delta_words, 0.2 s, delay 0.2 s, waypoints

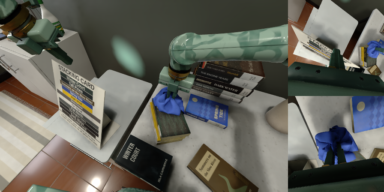R 112 382 301, 0 100 1, 90 0 -43, 9. L -251 231 332, 24 93 26, 96 -19 -20, 0. Base. Head 9 52. Camera 1235, 0 78 62, 100 0 0

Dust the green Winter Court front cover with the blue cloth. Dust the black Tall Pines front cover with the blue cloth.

R right 2 down 2 near 11 tipaway 0 close 4 L right 0 tipaway 0 B500500500 E497500
